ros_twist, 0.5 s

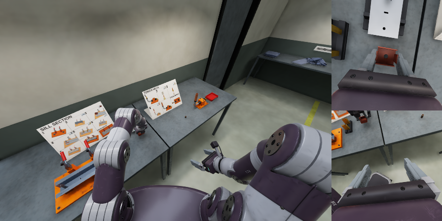R 295 -176 1110, 55 41 -73, 59 -81 -1, 94. L 593 243 923, 35 26 -90, 61 -79 1, 55. Base. Camera 27 2 1711, 72 2 -69, 3 -100 0

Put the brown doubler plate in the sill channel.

right_twist: {linear: {x: -0.001, y: 0.000, z: 0.000}, angular: {x: 0.00, y: 0.00, z: 0.00}}
right_gripper: {position: 0.094}
left_twist: {linear: {x: -0.198, y: 0.146, z: 0.115}, angular: {x: -0.01, y: 0.00, z: 0.03}}
left_gripper: {position: 0.045}
cmd_vel: {linear: {x: 0.000, y: 0.000}, angular: {z: 0.000}}
